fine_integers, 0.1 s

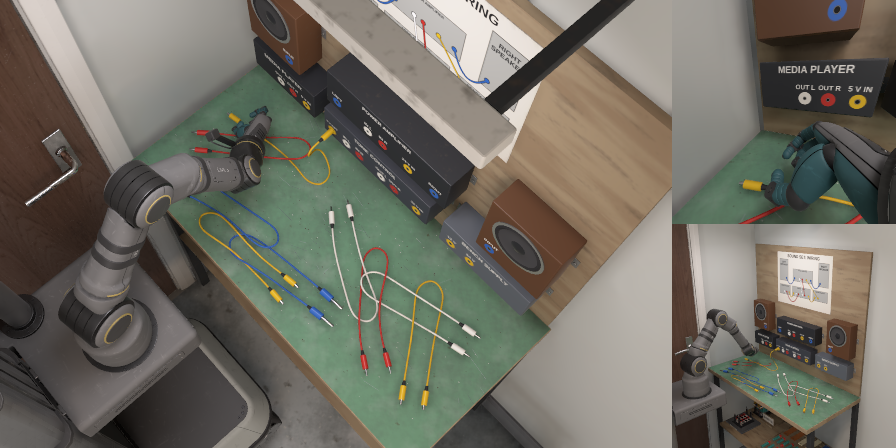R 546 197 59, 7 73 -68, 100 -2 7, 9, tips 14 24 91, 14 55 92, 6 37 62. Base. Camera 93 -588 1593, 26 28 -92, 74 -68 0
54618,19652,5918,-17495,-17710,-8388,934,1448,2405,9072,1443,5518,9169,560,3680,6193,0,0,0

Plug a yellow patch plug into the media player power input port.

55220,19970,5220,-16097,-18984,-6685,960,1458,2346,9031,1428,5546,9196,559,3659,6170,3,6,-1
